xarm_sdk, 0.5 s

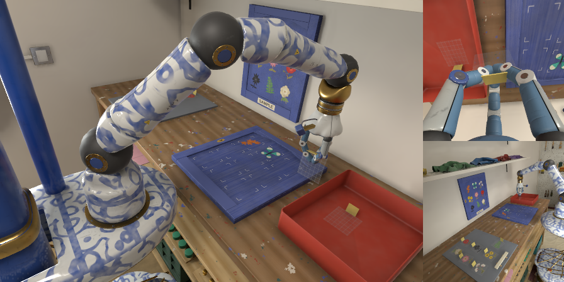R 555 -213 153, 1 2 -100, 58 81 2, 0, tips 0 -7 145, 7 1 146, -6 5 146. Base. Camera -58 -546 593, 51 68 -53, 81 -58 3
arm.set_servo_cartesian([555.5, -212.9, 153.2, 179.0, -0.2, 144.5])
arm.set_gripper_position(0)
arm.move_thumb(0.0, -6.6, 145.3)
arm.move_index(7.2, 1.1, 145.9)
arm.move_middle(-5.6, 5.0, 145.8)
base.move(0.0, 0.0, 0.0)

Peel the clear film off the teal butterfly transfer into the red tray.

arm.set_servo_cartesian([533.1, -317.8, 151.4, 179.2, 0.5, 144.0])
arm.set_gripper_position(40)
arm.move_thumb(0.0, 5.7, 138.0)
arm.move_index(-12.0, -6.9, 133.8)
arm.move_middle(12.5, -7.1, 132.7)
base.move(0.0, -0.2, 0.0)
